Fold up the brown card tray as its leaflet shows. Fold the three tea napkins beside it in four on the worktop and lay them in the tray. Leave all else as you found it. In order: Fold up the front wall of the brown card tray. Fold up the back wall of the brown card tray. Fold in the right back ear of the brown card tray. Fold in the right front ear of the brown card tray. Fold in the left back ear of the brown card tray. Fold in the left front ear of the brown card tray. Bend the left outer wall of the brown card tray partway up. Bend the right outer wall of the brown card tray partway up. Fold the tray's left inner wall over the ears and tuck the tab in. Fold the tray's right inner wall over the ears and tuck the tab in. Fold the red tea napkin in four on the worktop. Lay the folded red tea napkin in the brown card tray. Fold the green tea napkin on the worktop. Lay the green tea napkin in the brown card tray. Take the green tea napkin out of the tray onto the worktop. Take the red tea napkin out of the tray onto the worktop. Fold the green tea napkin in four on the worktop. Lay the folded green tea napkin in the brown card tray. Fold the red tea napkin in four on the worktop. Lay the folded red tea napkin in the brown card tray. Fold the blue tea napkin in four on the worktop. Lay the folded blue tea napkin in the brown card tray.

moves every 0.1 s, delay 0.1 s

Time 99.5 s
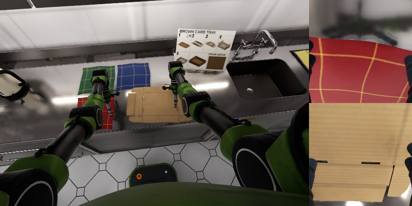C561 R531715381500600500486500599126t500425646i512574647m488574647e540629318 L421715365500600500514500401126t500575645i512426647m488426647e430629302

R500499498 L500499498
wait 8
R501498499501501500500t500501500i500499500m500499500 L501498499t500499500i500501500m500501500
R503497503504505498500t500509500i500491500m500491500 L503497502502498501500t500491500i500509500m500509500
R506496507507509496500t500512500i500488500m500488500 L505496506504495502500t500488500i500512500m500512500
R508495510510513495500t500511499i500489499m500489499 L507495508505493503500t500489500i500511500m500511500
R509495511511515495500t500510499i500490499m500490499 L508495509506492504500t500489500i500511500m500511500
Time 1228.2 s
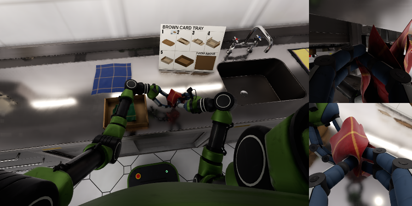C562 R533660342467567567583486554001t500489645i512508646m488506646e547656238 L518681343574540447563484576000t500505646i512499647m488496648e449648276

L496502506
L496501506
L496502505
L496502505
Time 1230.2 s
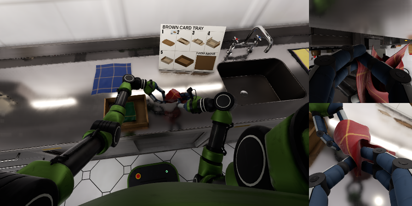C562 R533660342467567567583486554001t500489645i512508646m488506646e547656238 L511686353570542443567487573000t500505646i512499647m488496648e448640289

L496504504500502501500
L495504504500502501500
L495504503500502501500
L495504503500502501500
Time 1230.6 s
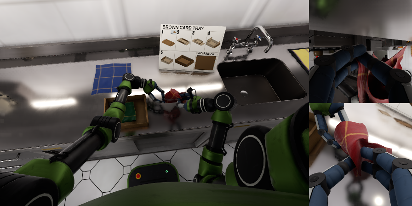C562 R533660342467567567583486554001t500489645i512508646m488506646e547656238 L510687355569543441569488572000t500505646i512499647m488496648e449637293

L496503502
L497502501500501501500
hold
hold
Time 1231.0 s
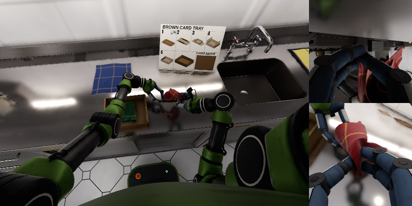C562 R533660342467567567583486554001t500489645i512508646m488506646e547656238 L509688355567544440570489571000t500505646i512499647m488496648e449635296

L499499499
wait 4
L500499498t500489494i500508496m500510495
L501499497t500504499i500493500m500496499
L502499497t500520501i500471502m500476501
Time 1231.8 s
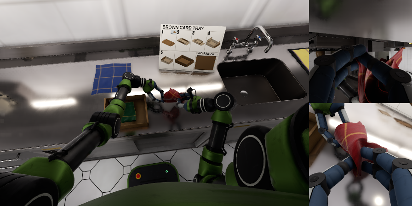C562 R533660342467567567583486554001t500489645i512508646m488506646e547656238 L509688355567544440570489571000t500505646i512499647m488496648e449635296

L502498497t500532501i500460500m500462499
L502497497t500533500m500468499
Li500481498m500481498
L501496498m500492499
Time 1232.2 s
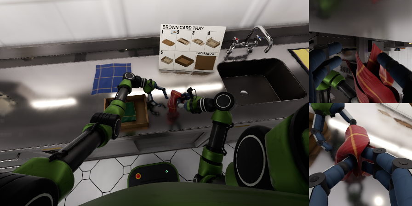C562 R533660342467567567583486554001t500489645i512508646m488506646e547656238 L510688355567544440570489571058t500538647i512462647m488462647e449635295

L500495498t500504499
L500494498501499499500
L498493499502499499500
L495491501504497498500
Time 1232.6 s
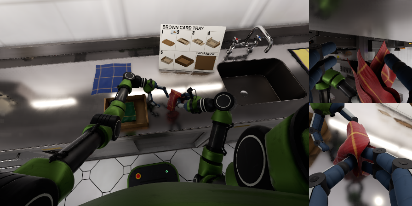C562 R533660342467567567583486554001t500489645i512508646m488506646e547656238 L510687355567544441570489571069t500544645i512457647m488457647e449636294

L492489503505497497500
L488487503506496496500
L485484504507496496500
L484483503508495495500
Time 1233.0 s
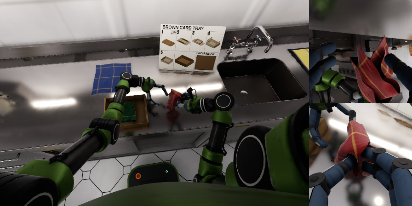C562 R533660342467567567583486555001t500489645i512508646m488506646e547656238 L508684356571545445567483572070t500544645i512457647m488457647e447639291

L484483503509495495500
L486483501511495493500
L486482500512496492500
L488483499513496491500
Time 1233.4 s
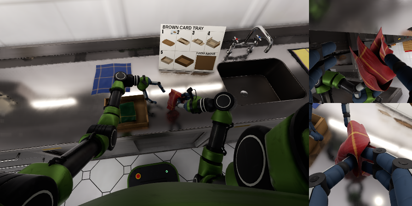C562 R533660342467567567583486555001t500489645i512508646m488506646e547656238 L503679357576546454562472573070t500544645i512457647m488457647e445643286

L488483499513496491500
L489484498513496492500
L490484498512496492500
L491484497511497493500
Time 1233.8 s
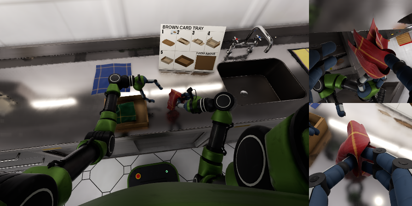C562 R533660342467567567583486555001t500489645i512508646m488506646e547656238 L500674358582545464555456571070t500544645i512457647m488457647e442646280

L491485497510497493500
L492486498509497494500
L493487498508498494500
L495491498506498496500
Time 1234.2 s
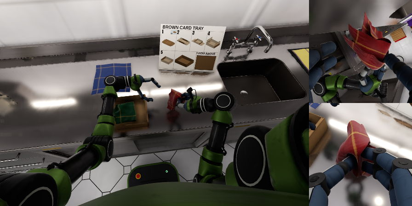C562 R533660342467567567583486554001t500489645i512508646m488506646e547656238 L497669358586542471549445567070t500544645i512457647m488457647e441648276

hold
hold
hold
L500499499
hold
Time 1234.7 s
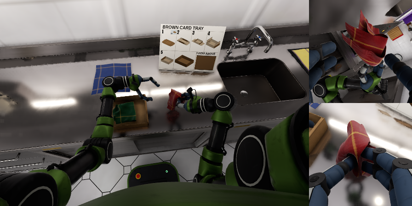C562 R533660342467567567583486554001t500489645i512508646m488506646e547656238 L496667358587541474547441566070t500544645i512457647m488457647e440649274

hold
R499500500500502501500 L499499499503500500500
R498500501499504501500 L498498499506500500500
R497500502499505501500 L497498499509500501500
R496499502498506501500 L497498499510500501500
R495500502498507501500 L497498499511500501500
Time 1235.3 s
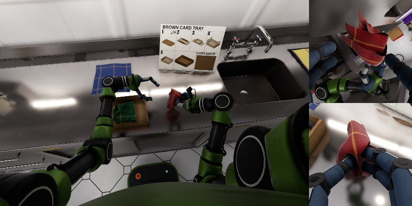C562 R533660343469567567585487551001t500489645i512508646m488506646e547656238 L496667358587543477547437562070t500544645i512457647m488457647e440649273

R495500503498508501500 L496497499513501501500
R495500504497508501500 L496497499515501501500
R495500504497509502500 L495497499516500502500
R494500505497510502500 L495497499517500502500
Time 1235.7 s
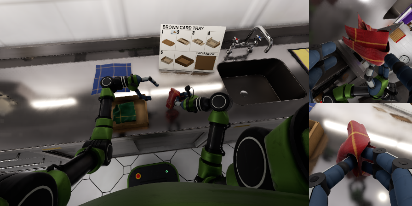C562 R532660344474569568589490545001t500489645i512508646m488506646e547656237 L495667358587547483548430552070t500544645i512457647m488457647e440650272

R494500505497511502500 L495497499518500502500
R494500505497511502500 L495497499518500502500
R494500505497510503500 L495497499519500502500
R494500505497510503500 L495497499518500501500
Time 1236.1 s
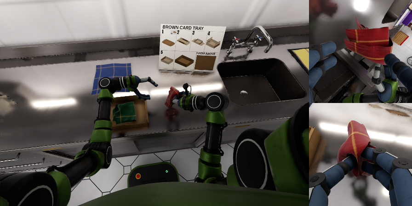C562 R530660346480571568594493534001t500489645i512508646m488506646e548656236 L493666358586551492550422538070t500544645i512457647m488457647e440651270

R494500505497510503500 L495497499518500501500
R495500505497510502500 L495497499516500501500
R495500505498509502500 L495497499515500501500
R496500504498508502500 L496497499514500501500
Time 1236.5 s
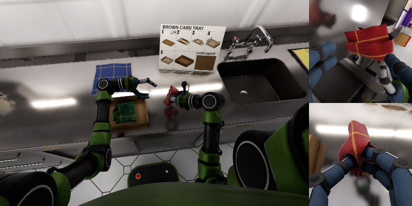C562 R528661348485573567597497524001t500489645i512508646m488506646e549656236 L492665358585553502551417523070t500544645i512457647m488457647e439652267

R496500503498507502500 L496498499513500501500
R497500503498506502500 L497498499511500501500
R497500502499506502500 L497498499510500501500
hold
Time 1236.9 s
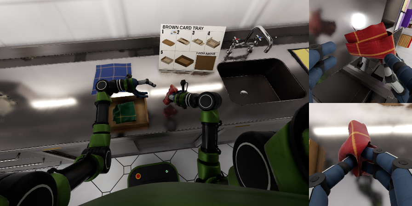C562 R527661349489574567599499517001t500489645i512508646m488506646e550656237 L490665359584553509552415512070t500544645i512457647m488457647e439653265

hold
R500499500500501500500
hold
hold
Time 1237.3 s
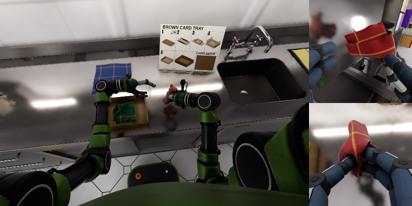C562 R527661350490574567599500514001t500489645i512508646m488506646e550656236 L490665359584553512552415508070t500544645i512457647m488457647e439653265

hold
hold
hold
hold
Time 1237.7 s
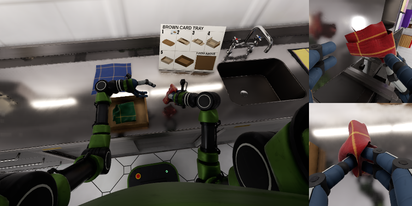C562 R527661350490574567599500514001t500489645i512508646m488506646e550656237 L490665359584553512552415508070t500544645i512457647m488457647e439653264

hold
hold
L503495501500501503500t500495500i500505500m500505500
L505491503499501505500
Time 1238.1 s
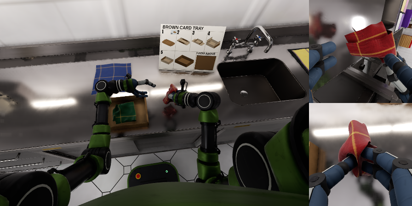C562 R527661350490574567599500514001t500489645i512508646m488506646e550656237 L490665359584553512552415508069t500544645i512457647m488457647e439653265

L508487504499501508500t500495500i500505500m500505500
L508487505498501509500t500495500i500505500m500505500
L509486505498501509500t500495500i500505500m500505500
L509485506497502509500t500498500i500502500m500502500
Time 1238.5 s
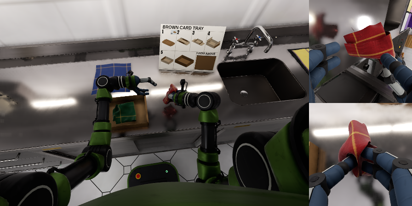C562 R527661350490574567599500514001t500489645i512508646m488506646e550656237 L492662360580560510559420509057t500537645i512464647m488464647e440652267

L511485506497502510500t500494499i500504499m500505499
L511485506497502510500t500498500i500502500m500502500
L512484506497502511500t500494499i500505499m500505499
L513484506497502511500t500501500i500500501m500499500
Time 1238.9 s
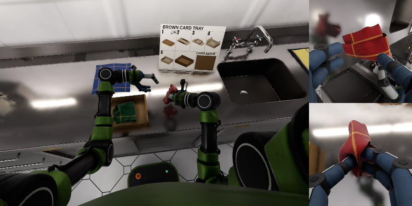C562 R527661350490574567599500514001t500489645i512508646m488506646e550656237 L495657362573568506567427510049t500533645i512467646m488468646e441650272

L514484507496502512500m500499500
L515485507495502513500t500503501
L516485507495503514500
L517486507495503514500
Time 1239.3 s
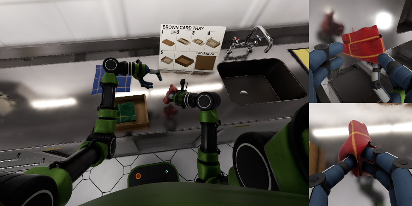C562 R527661350490574567599500514001t500489645i512508646m488506646e550656237 L499653365564577501576436511050t500534645i512467647m488467646e444647278

L518487506495503515500
L518489506494503515500
L519490505494502515500
L519493504493502515500
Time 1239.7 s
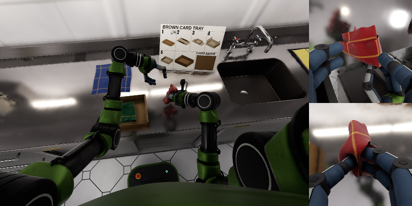C562 R527661350490574567599500514001t500489645i512508646m488506646e550656237 L505650367551586494586450512050t500535646i512467647m488467646e448642287

L521495504493502516500
L522497503492502517500
L524498504491503517500
L525499503490502518500
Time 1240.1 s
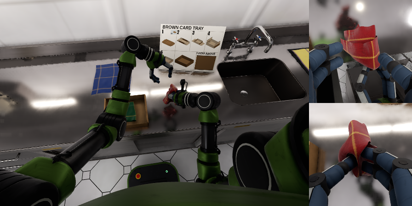C562 R527661350490574567599500514001t500489645i512508646m488506646e550656237 L511649368535593486593467513050t500535646i512467647m488467646e455635294

L526500504489502517500
L525501503489501517500
R499499498 L523502502490501515500
L519502501492501513500
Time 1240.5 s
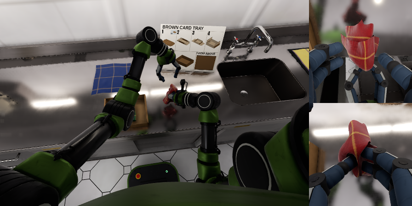C562 R527661350490574567599500514001t500489645i512508646m488506646e550656236 L517649369519595475598484514050t500535646i512467647m488467646e463625302

L515503500494501510500
L511503500496501508500
L506505499497500505500
L503507497
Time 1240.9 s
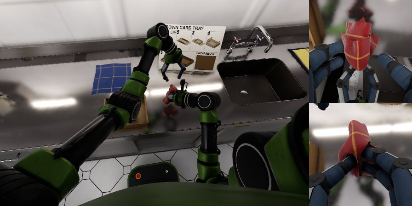C562 R527661350490574567599500514001t500489645i512508646m488506646e550656236 L523650370506594467599499513050t500535646i512467647m488467646e470617307

L501513495
L500518492
L500524489
L501526487
